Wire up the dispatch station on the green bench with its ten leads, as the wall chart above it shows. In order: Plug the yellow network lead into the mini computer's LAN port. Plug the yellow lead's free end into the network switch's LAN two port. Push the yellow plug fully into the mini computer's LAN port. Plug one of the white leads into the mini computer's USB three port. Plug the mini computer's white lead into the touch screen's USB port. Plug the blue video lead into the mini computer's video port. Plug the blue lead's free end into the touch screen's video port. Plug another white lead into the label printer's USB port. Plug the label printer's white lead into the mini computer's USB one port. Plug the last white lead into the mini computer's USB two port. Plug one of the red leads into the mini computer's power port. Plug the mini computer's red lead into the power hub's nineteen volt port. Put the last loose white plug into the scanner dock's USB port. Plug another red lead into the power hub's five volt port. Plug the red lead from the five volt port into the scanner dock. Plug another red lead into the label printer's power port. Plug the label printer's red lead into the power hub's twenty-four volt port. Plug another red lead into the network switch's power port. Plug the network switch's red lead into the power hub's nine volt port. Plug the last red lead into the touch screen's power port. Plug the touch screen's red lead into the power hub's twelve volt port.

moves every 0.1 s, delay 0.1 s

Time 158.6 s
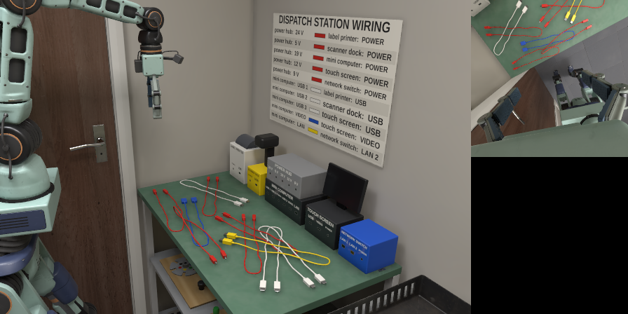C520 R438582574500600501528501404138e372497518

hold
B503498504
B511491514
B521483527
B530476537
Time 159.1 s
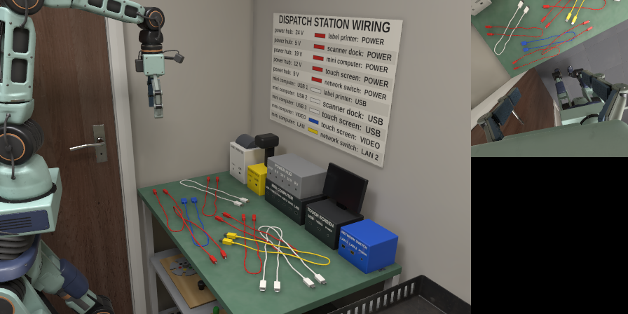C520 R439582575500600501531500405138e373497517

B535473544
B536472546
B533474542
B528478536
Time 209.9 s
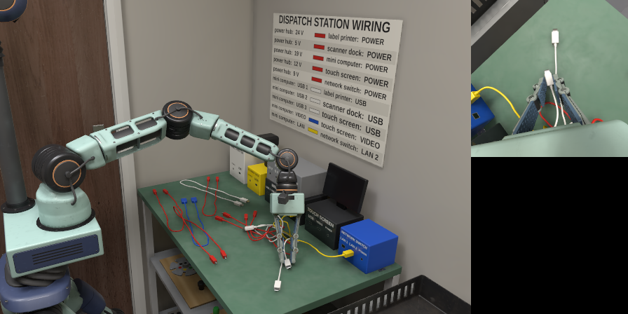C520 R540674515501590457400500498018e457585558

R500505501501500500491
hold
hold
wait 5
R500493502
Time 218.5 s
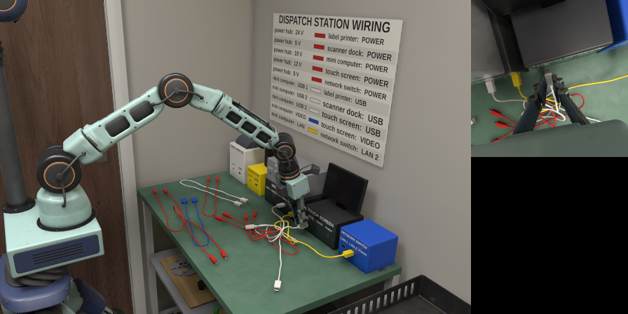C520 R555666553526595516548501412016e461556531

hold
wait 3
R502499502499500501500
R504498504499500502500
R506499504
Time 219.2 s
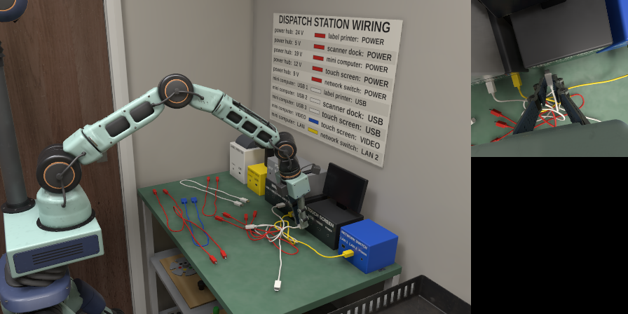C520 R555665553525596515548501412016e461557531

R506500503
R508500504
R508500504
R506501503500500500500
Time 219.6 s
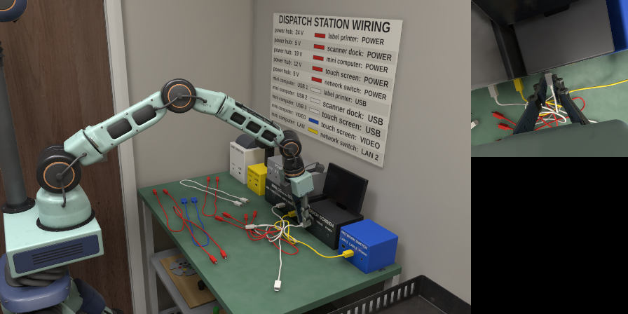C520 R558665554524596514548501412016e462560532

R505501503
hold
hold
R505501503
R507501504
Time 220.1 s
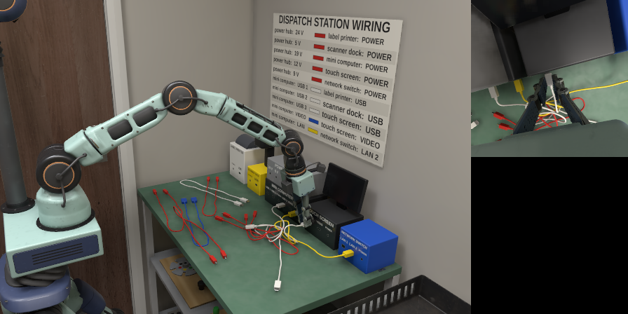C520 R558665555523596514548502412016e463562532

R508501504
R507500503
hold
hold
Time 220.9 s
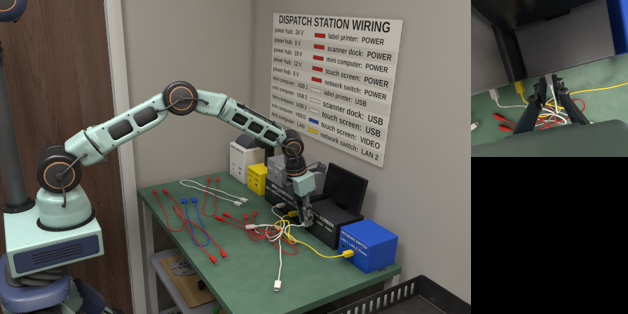C520 R559665555524596515548501412016e463561532

hold
hold
R499500499
R500500500500500501515
R500500500500500500506
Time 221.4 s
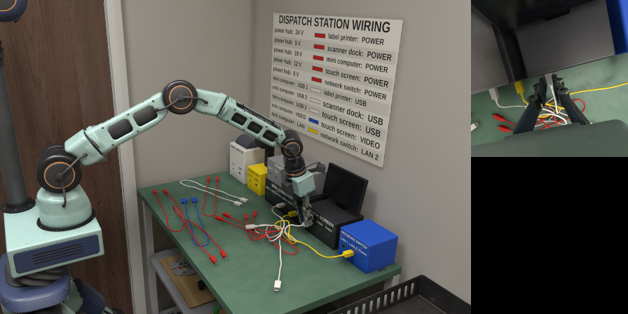C520 R559665555524596515548501412016e463561532

hold
hold
hold
hold
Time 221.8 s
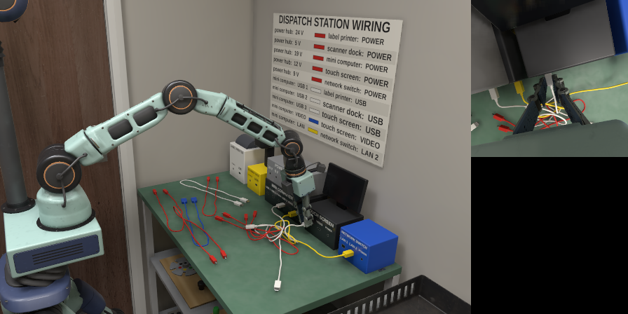C520 R559665555524596515548501412018e463561532

hold
hold
R495490498
R488479498500500500505
R475470502500497500500
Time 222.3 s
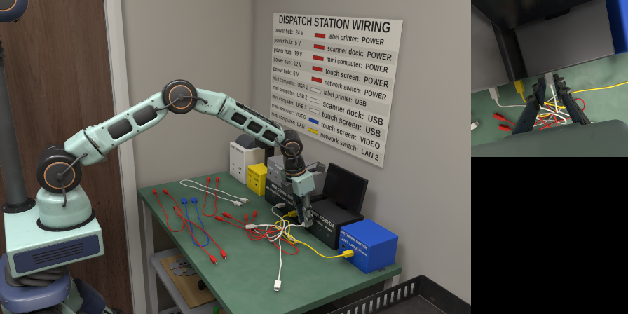C520 R558664555524596515548501412022e462560532

R463469509500493500500
R457472516500489499500
R454477522501486499500e468465499
R454483524501484500500
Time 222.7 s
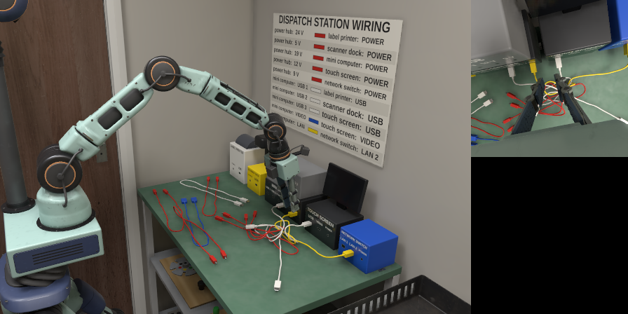C520 R544651558524595517556501417027e450543531

R454486526501483500500
R456489525501482500500
R456491527501480499500
R457493526502480499500
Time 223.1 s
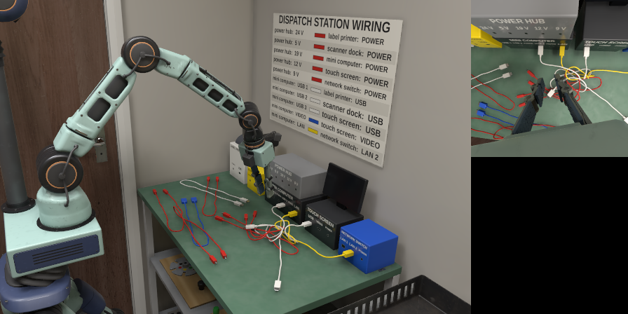C520 R524644569521595525575501434027e438531528

R458495525502480500500
R458498525502479500500
R457500526502479500500
R457502526502480500500
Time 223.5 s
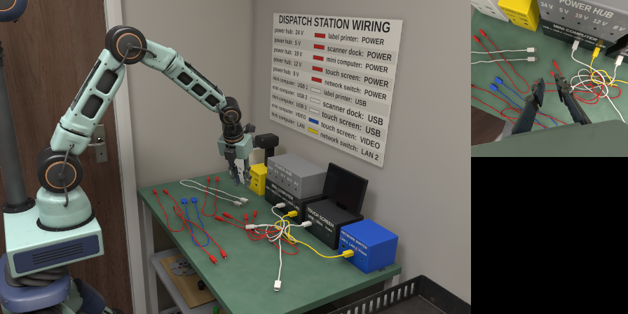C520 R505642580514594532592500460027e431526525

R458503526503480500500
R457506526503480501500
R457508526502481501500
R457511527502483500500
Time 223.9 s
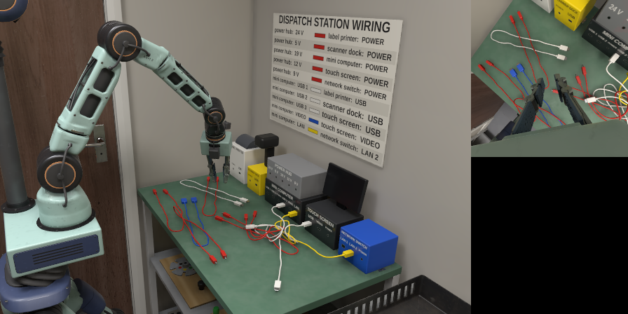C520 R486643591504592538599500490027e428524524

R456513527502484500500
R455516527502486501500
R456519528502488501500
R462524524502492500500e506509517
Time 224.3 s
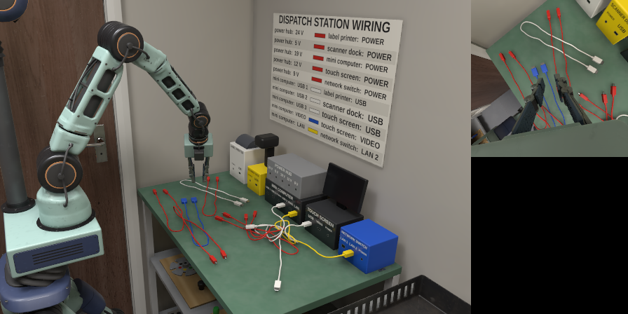C520 R466649603494591541599500514027e428525527

R469527518501495500500
R482524510
R493518504
R499509500
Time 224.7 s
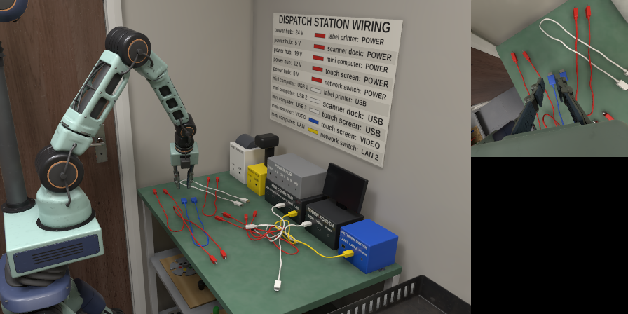C520 R453660611491591541597500522027e432529533

hold
R501500500
hold
R500500500
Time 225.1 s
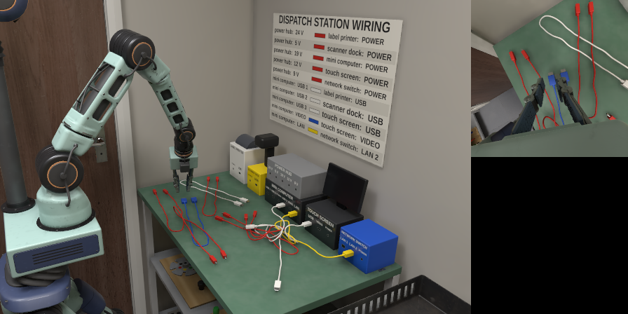C520 R453663611491591541598500522027e433530534

hold
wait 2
R501508500
R501516499500499500500
R501523499
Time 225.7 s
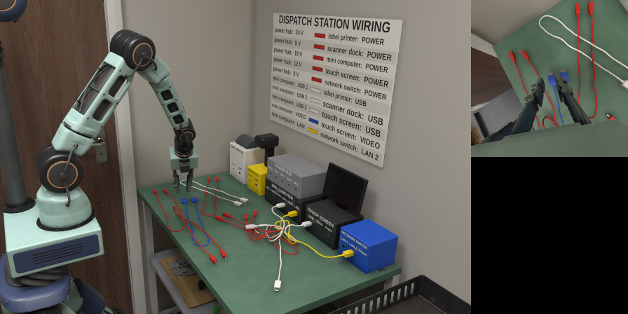C520 R453664611491591541598500522027e434531534

R502524499
R501520500
R500513500
R500507500
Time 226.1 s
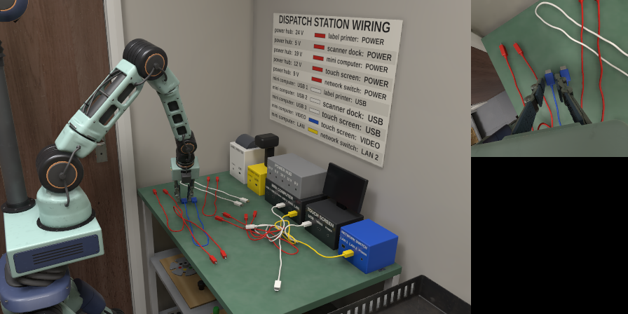C520 R453673611490591541597500523027e441537536

hold
hold
R501501500500500500490
R501500500500500500490
R501500500500500500490
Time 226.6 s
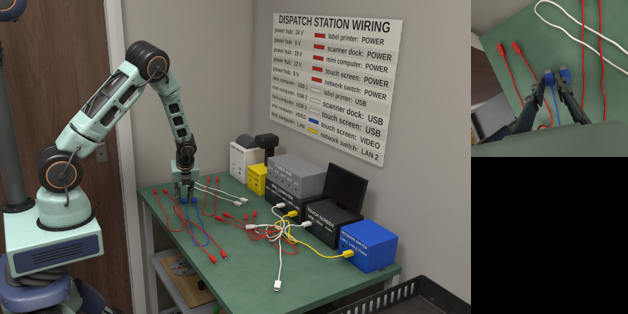C520 R453675611490591541597500523027e442538536

R500500500500500500479
hold
hold
hold
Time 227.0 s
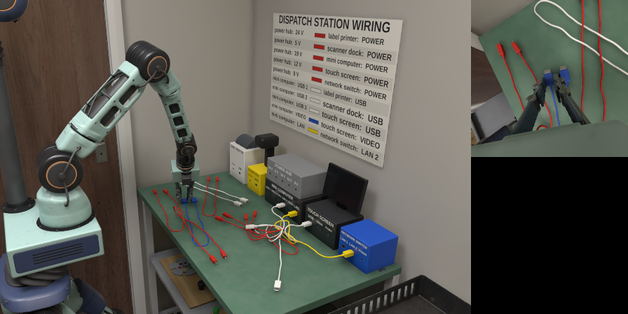C520 R454675611490591541597500523020e442538536

R501488498
R503474496500501500500
R510460492500506500500
R519453488499511501500
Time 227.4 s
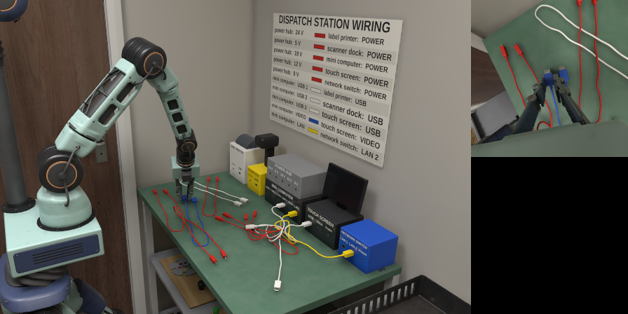C520 R454669610491590542597499522020e439534534

R530457483499515501500
R538467480500518500500
R544477479500520500500
R545484479499522500500
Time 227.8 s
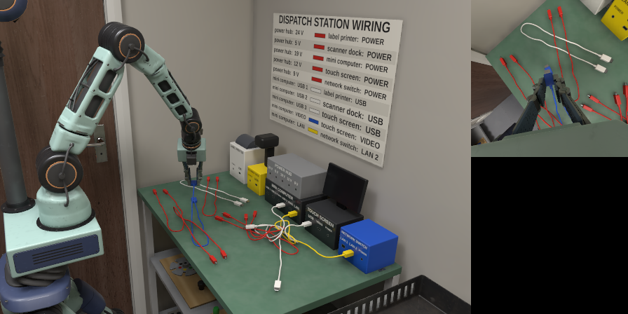C520 R466651603499591542600500501020e427524527

R545490479499523500500
R545494479500524499500
R545497479500525499500
R544500480499524500500
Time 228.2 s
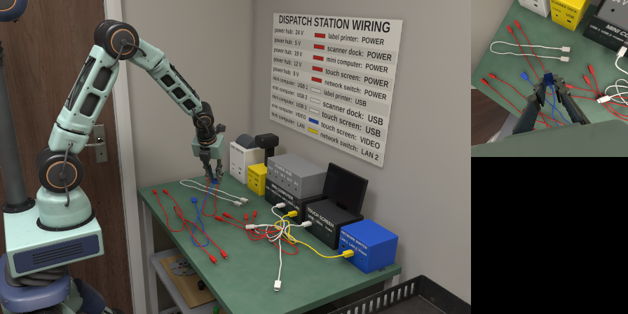C520 R486646594513591540594501467020e426523526

R545503480499524500500
R546505480500524499500e507510518
R546509480500523499500
R547512480499521499500
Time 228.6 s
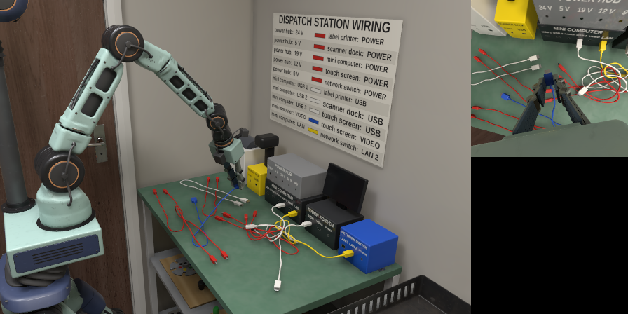C520 R506647585526591532576501435020e429526531

R549517482499519499500
R549522485500517499500
R545528491500512499500
R539531497500507499500
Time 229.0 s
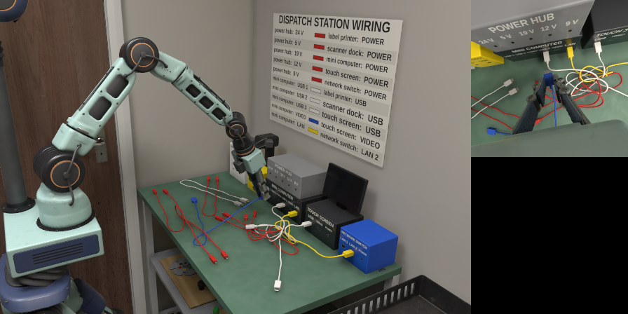C520 R527654577534591523554501416020e438536540

R527527502500503499500
R514519504500501499500
R504508504
R501502502
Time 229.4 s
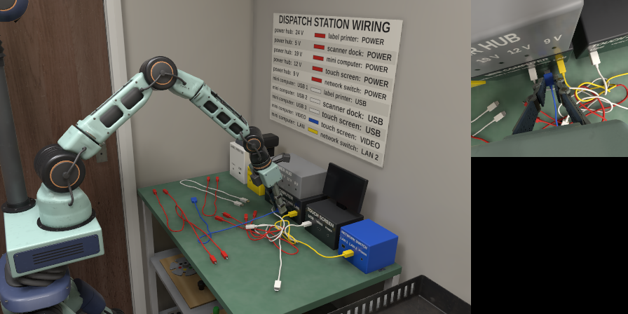C520 R540666577536591520548500412020e448548544

hold
hold
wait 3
R502500501
R504499502
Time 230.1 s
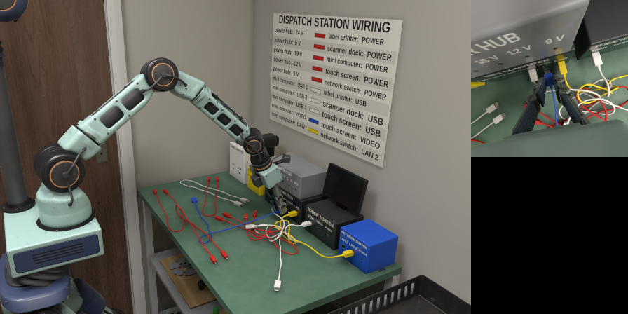C520 R540666578536591520548500412020e448549544

R505500503
R506500503
R507500504
R508500504
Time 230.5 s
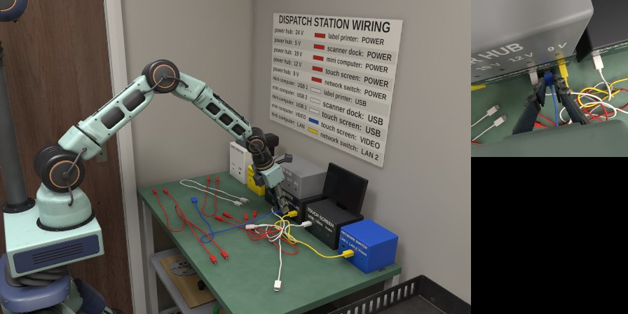C520 R542666579536591520548500412020e449550545

R506500503
R504501503
hold
hold
R505501503
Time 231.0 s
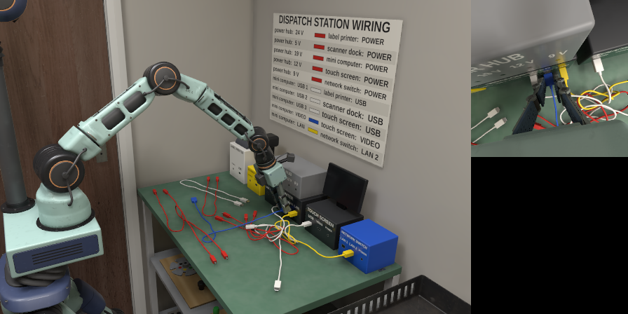C520 R543666580535591520548500412020e450552546

R507500504
R508500504
R507500504
hold
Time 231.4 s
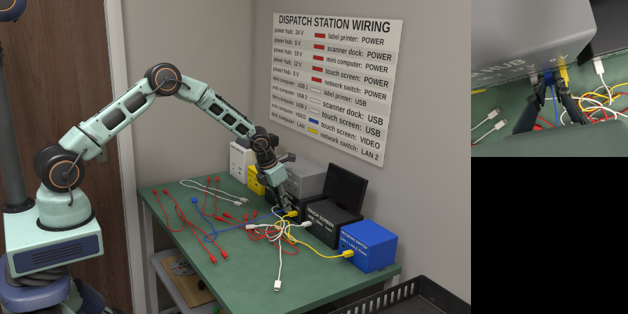C520 R544666580535592519548500412020e450553546

hold
R502501501
R498501499
R498500499
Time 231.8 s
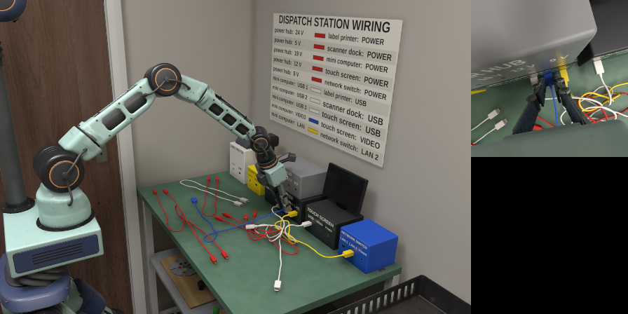C520 R544666580535591520548500412020e450552546

R498500499
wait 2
R499500500
R500500500500500501515
R500500500500500500506
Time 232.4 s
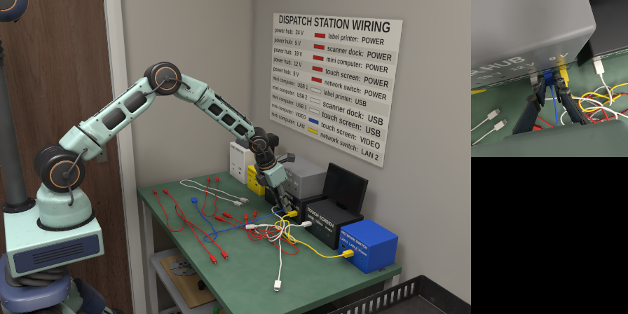C520 R544666580536591520548500412020e450552545

R500500500500500500500
hold
hold
hold
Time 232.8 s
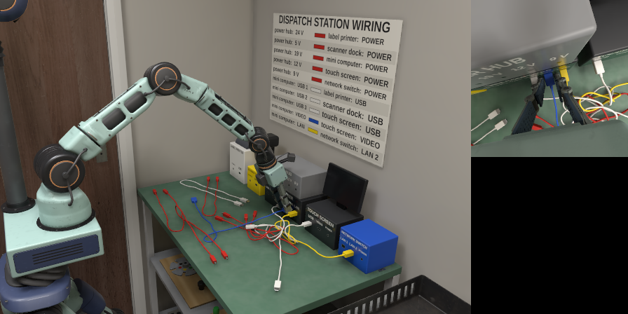C520 R544666580536591520548500412026e450552545

R494491497
R486482496500499500504
R474472499500495500500
R464470503500490500500
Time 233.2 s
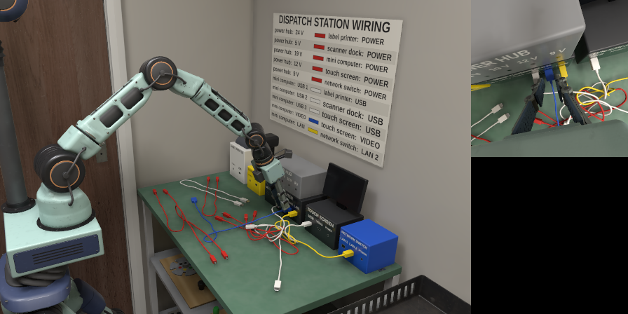C520 R540661579536591521549500413029e447548544

R459474509500485500500
R458480514500482501500
R457485518500479501500
R459489518500477501500
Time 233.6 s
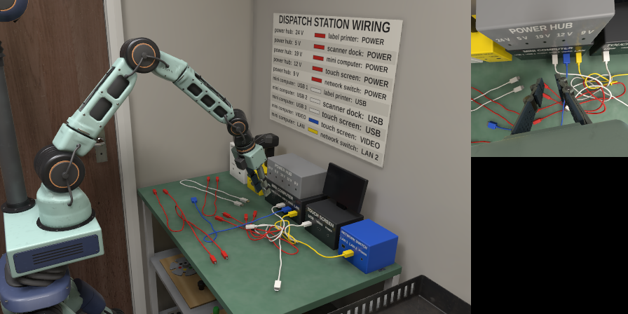C520 R522650583531591529568500427030e437534537

R460492519500476501500
R462494519500476501500e493492489
R462496520500475501500e495494492
R461498520501475501500
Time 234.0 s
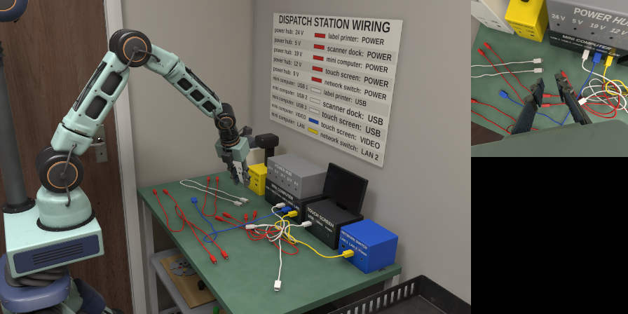C520 R505646592519591537590500456030e433529530

R461502519501475501500
R461504520500476500500
R460506521500477500500
R459509521500479501500
